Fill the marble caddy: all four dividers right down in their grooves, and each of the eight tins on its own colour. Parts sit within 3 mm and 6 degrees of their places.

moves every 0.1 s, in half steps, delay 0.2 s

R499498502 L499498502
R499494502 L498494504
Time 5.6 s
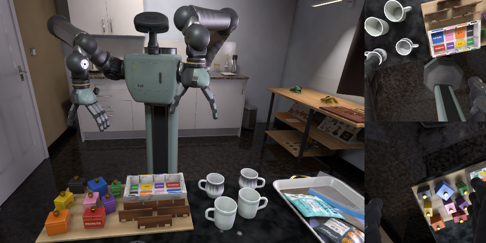C520 R410574446500600501599500483126t500425645i523574647m500574647r477574647e368483507 L513550420500600500402500518126t500576645i523426647m500426647r477426647e548474488

R501482503e502486496 L500482504e496486495
R501466503e502468496 L501466503e496468495
R500454504e504458497 L501452503e493458496
R500448504e505458498 L500448504e490458497
R499450502e504460497 L498450504e490460497
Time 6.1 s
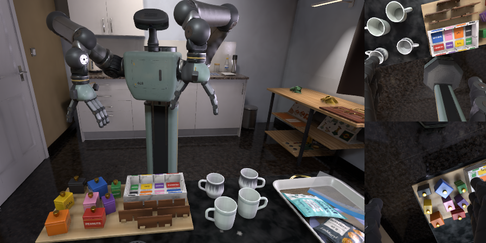C520 R410567446500600501599500483126t500425645i523574647m500574647r477574647e368477507 L513544420500600500402500518126t500576645i523426647m500426647r477426647e548468489

R499458502e502462496 L499458502e493462496
R499460502e502462496 L499460502e494462494
R499460502e502462496 L499460502e496462495
R500460504e502462496 L499458502e496462495
R500462504e503462495 L500460504e496462495
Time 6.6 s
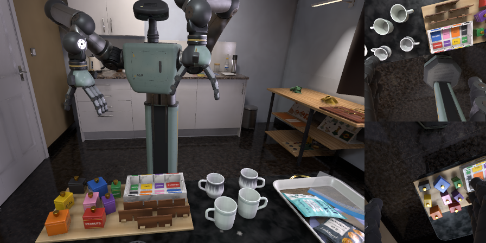C520 R410555446500600501599500483126t500425645i523574647m500574647r477574647e369465507 L513531420500600500402500518126t500576645i523426647m500426647r477426647e547456489

R501468503e501466494 L500468504e499466493
R499484502e502480492 L501484503e499480493
hold
hold
L498496504
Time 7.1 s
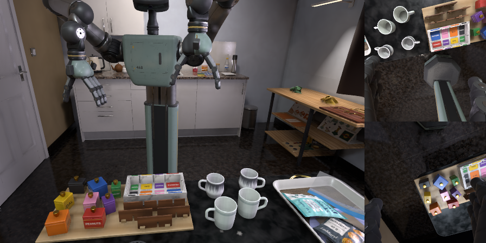C520 R410549446500600501599500483126t500425645i523574647m500574647r477574647e368458507 L513525420500600500402500518126t500576645i523426647m500426647r477426647e548449488

hold
R500496504
B503504501
B509513505
B517524509
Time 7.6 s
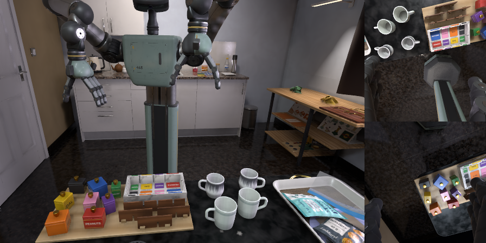C520 R411549446500600501599500483126t500425645i523574647m500574647r477574647e369458506 L513525421500600500402500518126t500576645i523426647m500426647r477426647e549449488

B525534513
B531542517
B534547519
B535549519
B534548518
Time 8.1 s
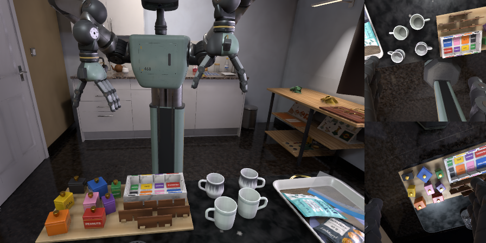C520 R435550425500600501599500488126t500425645i523574647m500574647r477574647e390458484 L538526405500600500401500512126t500576645i523426647m500426647r477426647e569449475

B532544517
B527538515
B521529511
B513518507
B506508503
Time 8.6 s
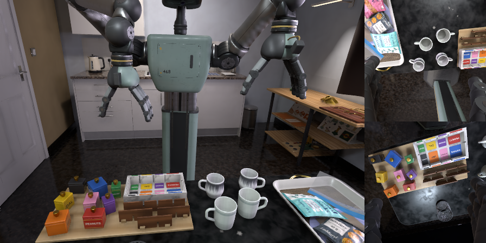C520 R464549404500600501600500494126t500425645i523574647m500574647r477574647e414458461 L569526390499600500400499507126t500576645i523426647m500426647r477426647e595449463

hold
hold
hold
hold
hold
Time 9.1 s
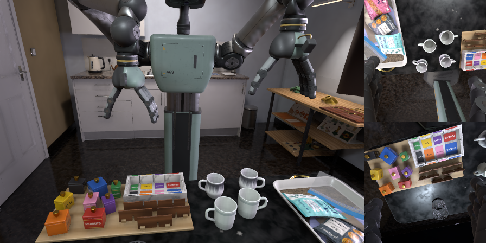C520 R464549404500600500600500494126t500425645i523574647m500574647r477574647e416458459 L569524391500600499400500506126t500576645i523426647m500426647r477426647e597449462

hold
hold
hold
hold
R501498503500504500500t500501500i500499500m500499500r500499500
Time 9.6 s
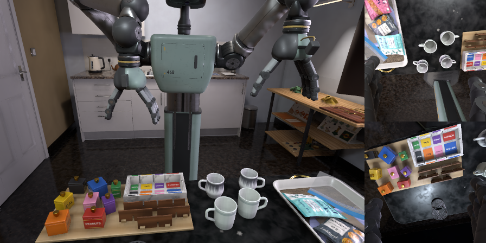C520 R465549403500600501600500495126t500425645i523574647m500574647r477574647e416458458 L570525390500600500400500506126t500576645i523426647m500426647r477426647e597449461

R504498500500508500500t500505500i500495500m500495500r500495500
R507502499500512500500t500508500i500492500m500492500r500492500
R507506499498518499500t500510500i500490500m500490500r500490500
R509510500499524497500t500510500i500490500m500490500r500490500
R513516500499530497500t500508500i500489500m500489500r500489500
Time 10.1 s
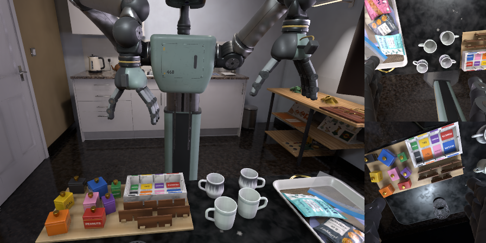C520 R467550402500600500599500485116t500432645i523565647m500565647r477565647e417459457 L570525389500600500400500506126t500576645i523426647m500426647r477426647e597449461

R517520498499534497500t500507499i500489499m500489499r500489499
R518524496499538497500t500506499i500489499m500489499r500489499
R520528497499540497500t500506500i500490500m500490500r500490500
R520530497496544498500t500507499i500489500m500489500r500489500
R520532497496546498500t500508499i500489500m500489500r500489500e508524481
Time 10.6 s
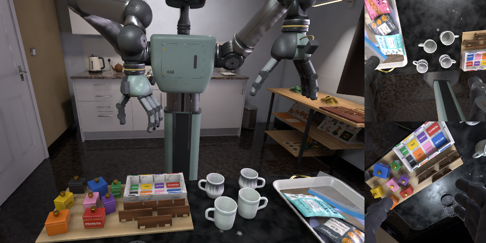C520 R471556401502600500589498454089t500442645i523549646m500549646r477549646e417465453 L570525390500600500400500506126t500576645i523426647m500426647r477426647e597449461

R522536498497544496500t500510500i500488500m500488500r500488500e510526481
R522540498497546496500t500510500i500488500m500488500r500488500e511532479
R522542496496546498500t500510500i500488500m500488500r500488500
R522542496496544498500t500510500i500488500m500488500r500488500
R520544497496542498500t500510500i500488500m500488500r500488500
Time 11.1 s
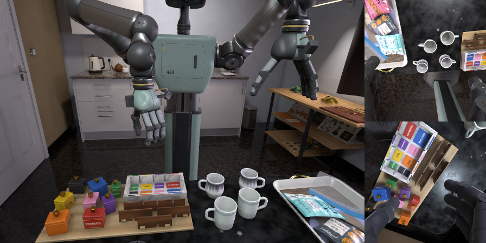C520 R478567400503600496560495420061t500454645i523533647m500533647r477533647e419473448 L570525390500600500400500506126t500576645i523426647m500426647r477426647e597449461

R517546498498542499500t500511500i500488500m500488500r500488500
R517546498498538499500t500511500i500490500m500490500r500490500
R516548500496534498500t500512500i500495500m500495500r500495500
R514548499496530498500t500512500i500496500m500496500r500496500e517532484
R512548499498524499500t500512500i500498500m500498500r500498500
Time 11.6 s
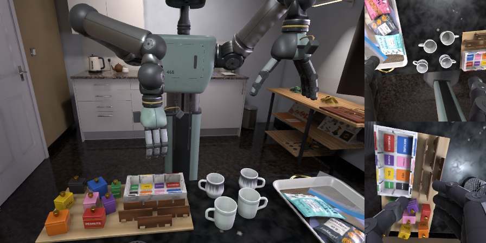C520 R483580398502600493527493404031t500468645i523517647m500517647r477517647e423483442 L570525390500600500400500506126t500576645i523426647m500426647r477426647e597449461

R507546499498518499500t500503500i500499500m500499500r500499500
R504546502498512499500t500507498i500495499m500495499r500495499
R501546503498506499500t500502500i500499500m500499500r500499500
R499546502500502500500t500505500
R499546502i500502500m500502500r500502500
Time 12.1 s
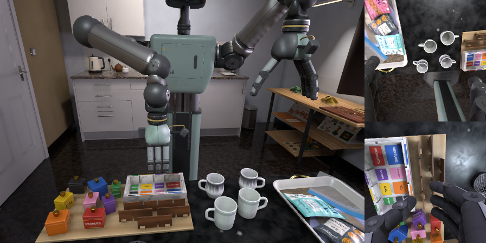C520 R485593398501600492512492401017t500479644i523514646m500514646r477514646e426491439 L570525390500600500400500506126t500576645i523426647m500426647r477426647e597449462

R499542502t500505498i500498499m500498499r500498499e513522493
R498540504t500512495i500494498m500494498r500494498
R498536504t500501500i500501500m500501500r500501500
R498536504i500503501m500503501r500503501
R497532501
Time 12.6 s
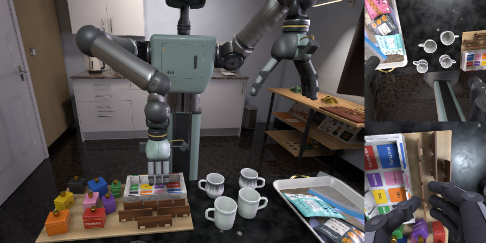C520 R485605398501600492511492401007t500487642i523511645m500511645r477511645e428498438 L570525390500600500400500506126t500576645i523426647m500426647r477426647e597449462

R499530502
R499526502
R499522502
R498518504
R498514504
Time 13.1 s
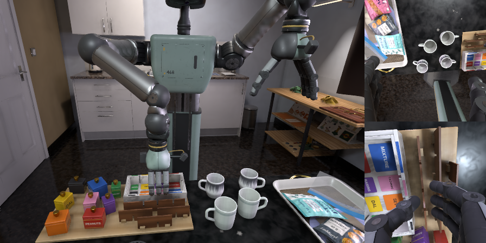C520 R485613397501600492511492401014t500483644i523515646m500515646r477515646e429504437 L570525390500600500400500506126t500576645i523426647m500426647r477426647e597449462

R499508502
R499504502
R499502502
hold
hold
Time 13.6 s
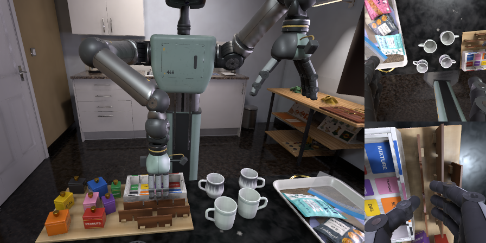C520 R485616398501600492512492401015t500483644i523515646m500515646r477515646e430506437 L570525390500600500400500506126t500576645i523426647m500426647r477426647e597449462

hold
hold
hold
R498496504
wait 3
R503500504
R504502505
R507508504
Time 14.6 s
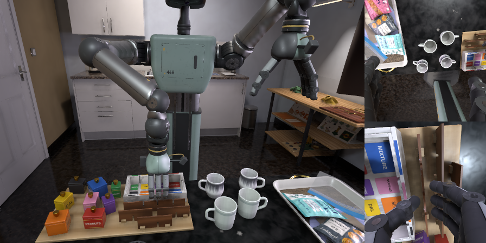C520 R485616398501600492511492401015t500483644i523515646m500515646r477515646e430505437 L570525390500600500400500506126t500576645i523426647m500426647r477426647e597449462

R507514504499500502500t500500501i500499500m500499500r500499500
R503522504t500501500
R501528503t500506498i500497499m500497499r500497499
R499528502t500501500i500499500m500499500r500499500e504532500
R496520503t500504498i500498499m500498499r500498499e500530500
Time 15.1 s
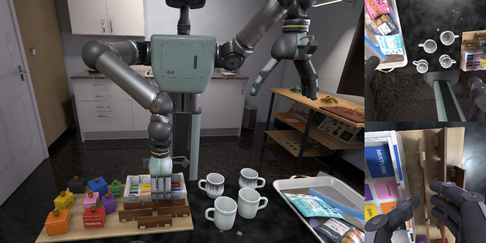C520 R487620398500600492511492401014t500483645i523515646m500515646r477515646e432509436 L570525390500600500400500506126t500576645i523426647m500426647r477426647e597449462

R498512504t500499501i500500501m500500501r500500501
Rt500502501i500496501m500496501r500496501
hold
Rt500503501i500495500m500495500r500495500
Rt500504500i500494499m500494499r500494499
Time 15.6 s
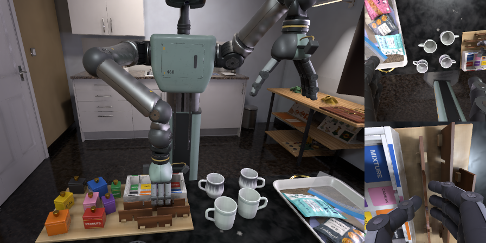C520 R487624398500600492512492401008t500486645i523512647m500512647r477512647e432513436 L570525390500600500400500506126t500576645i523426647m500426647r477426647e597449461

Rt500505500i500494499m500494499r500494499
Rt500501500i500498500m500498500r500498500
Rt500506497i500498499m500498499r500498499
Rt500512494i500495497m500495497r500495497
R498496504t500515492i500493496m500493496r500493496
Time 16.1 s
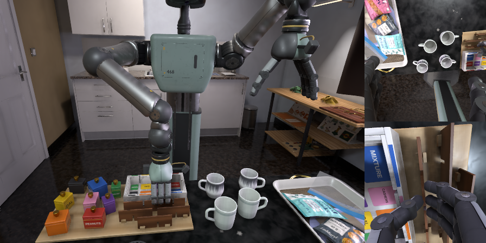C520 R487624398500600492512492401001t500488646i523507647m500507647r477507647e432513436 L570525390500600500400500506126t500576645i523426647m500426647r477426647e597449461

R499486502
R499472502i500493497m500493497r500493497
R498456504500496500500
R497446505500492500500
R496448507500482500500
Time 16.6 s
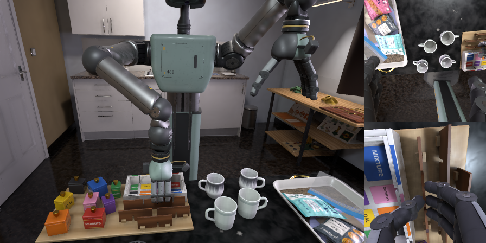C520 R487620398500600492512492401000t500490644i523507646m500507646r477507646e430510436 L570525390500600500400500506126t500576645i523426647m500426647r477426647e597449461

R494458511500470500500
R495474513500458500500e491470504
R491490516500448500500
R490498519502438501500
R489498521502430501500
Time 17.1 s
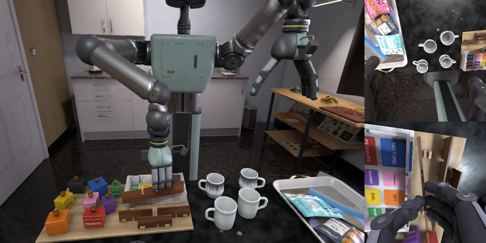C520 R486610400503600492538491408000t500490644i523507646m500507646r477507646e426501438 L570525390500600500400500506126t500576645i523426647m500426647r477426647e597449462

R489498524500422500500e491480504
R489498524500418500500e493474505
R488498526500414500500e497474505
R488500527500410500500e500476504
R488498526500406500500e494488503
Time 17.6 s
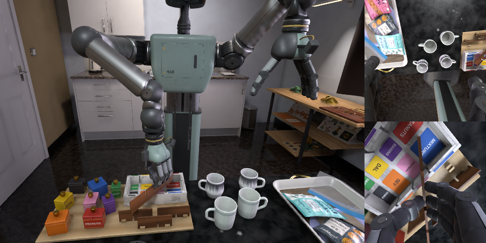C520 R483610406507600496589492456000t500490644i523507646m500507646r477507646e423495439 L570525390500600500400500506126t500576645i523426647m500426647r477426647e597449461

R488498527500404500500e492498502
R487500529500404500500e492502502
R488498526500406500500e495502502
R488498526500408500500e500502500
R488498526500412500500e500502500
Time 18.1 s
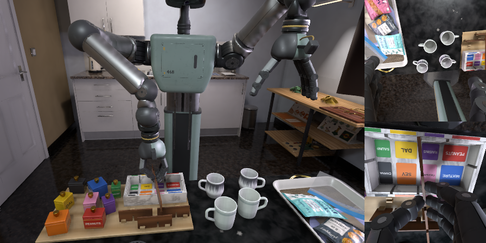C520 R480610413508600503590491542000t500490644i523507646m500507646r477507646e421493440 L570525390500600500400500506126t500576645i523426647m500426647r477426647e597449461

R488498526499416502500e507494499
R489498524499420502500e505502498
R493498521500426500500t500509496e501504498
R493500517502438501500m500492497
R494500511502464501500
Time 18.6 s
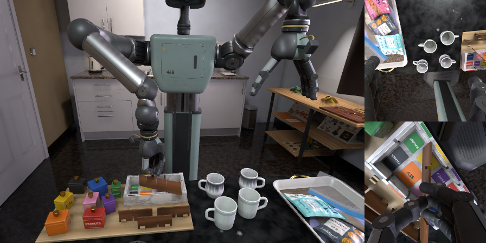C520 R477610419504600507533492594000t500495642i523501643m500508646r477501643e420492441 L570525390500600500400500506126t500576645i523426647m500426647r477426647e597449461

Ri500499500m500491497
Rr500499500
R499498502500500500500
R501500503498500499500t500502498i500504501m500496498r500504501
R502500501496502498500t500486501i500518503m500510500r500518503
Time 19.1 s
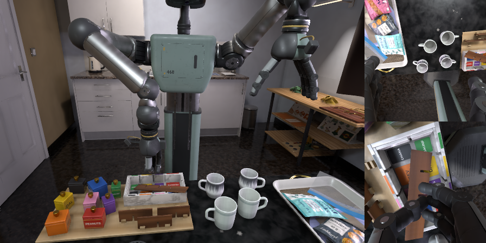C520 R477610421502600509511491599000t500496642i523500643m500509647r477500643e422491440 L570525390500600500400500506126t500576645i523426647m500426647r477426647e597449461

R506500501495504497500t500475502i500526503m500523500r500526503
R512502499492506498500t500471502i500529502m500521500r500529502
R514506499490506497500t500477502i500521501m500519500r500521501
R517506498486506497500m500510500
R519506499484508496500m500505500e496516498
